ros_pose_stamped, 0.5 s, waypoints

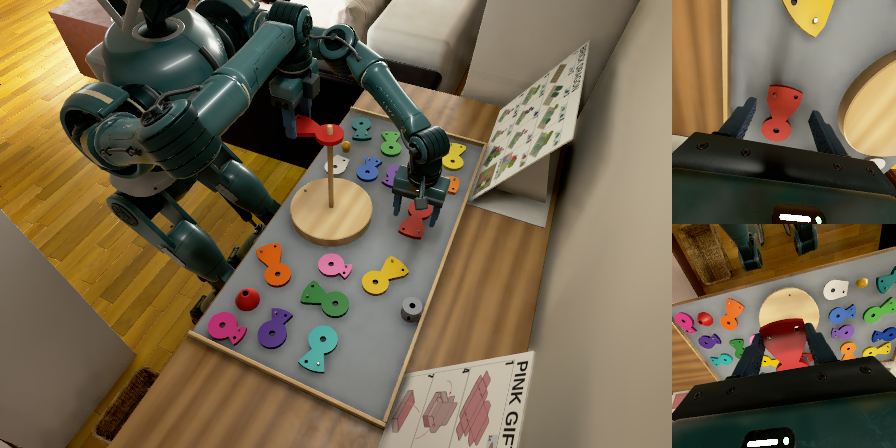R 332 -7 1005, 0 0 -100, 3 100 0, 55. L 601 13 808, 0 0 -100, -100 2 0, 74. Base. Camera 682 -642 1564, -25 58 -78, 92 38 -1
right_pose: {position: {x: 0.3321, y: -0.0073, z: 1.0047}, orientation: {x: 0.016, y: 1.000, z: -0.002, w: 0.001}}
right_gripper: {position: 0.0549}
left_pose: {position: {x: 0.6010, y: 0.0131, z: 0.8084}, orientation: {x: -0.701, y: 0.713, z: 0.000, w: 0.002}}
left_gripper: {position: 0.0740}
base: {forward: 0.0000, left: 0.0000, turn_left: 0.000}

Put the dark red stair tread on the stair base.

right_pose: {position: {x: 0.3320, y: -0.0073, z: 0.8489}, orientation: {x: 0.015, y: 1.000, z: -0.002, w: 0.001}}
right_gripper: {position: 0.0450}
left_pose: {position: {x: 0.6010, y: 0.0130, z: 0.8083}, orientation: {x: -0.701, y: 0.713, z: 0.000, w: 0.002}}
